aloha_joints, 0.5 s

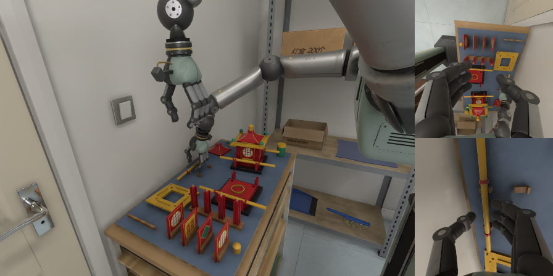R joints 91 3 -128 56 -48 4 -29, 725 -72 50, 33 0 -94, -94 0 -33, 29, tips 0 -25 145, 23 22 147, 0 22 147, -23 22 147. L joints 147 35 -133 105 -74 41 -32, 506 254 397, 0 0 -100, 100 0 0, 45, tips 0 32 145, 23 -30 147, 0 -30 147, -23 -30 147. Torso joints 790. Base. Camera 188 670 556, 48 -79 -39, -86 -51 -5
[2.573, 0.608, -2.330, 1.826, -1.298, 0.720, -0.560, 0.36, 0.000, 0.032, 0.145, 0.023, -0.030, 0.147, 0.000, -0.030, 0.147, -0.023, -0.030, 0.147, 1.587, 0.053, -2.228, 0.974, -0.836, 0.070, -0.511, 0.23, 0.000, -0.025, 0.145, 0.023, 0.022, 0.147, 0.000, 0.022, 0.147, -0.023, 0.022, 0.147, 0.790, 0.000, 0.000, 0.000]

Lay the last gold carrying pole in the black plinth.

[2.573, 0.609, -2.330, 1.826, -1.299, 0.720, -0.560, 0.36, 0.000, 0.032, 0.145, 0.023, -0.031, 0.147, 0.000, -0.031, 0.147, -0.023, -0.031, 0.147, 1.556, 0.040, -2.237, 0.942, -0.820, 0.062, -0.519, 0.09, 0.000, -0.015, 0.145, 0.023, 0.013, 0.147, 0.000, 0.013, 0.147, -0.023, 0.013, 0.147, 0.790, 0.000, 0.000, 0.000]
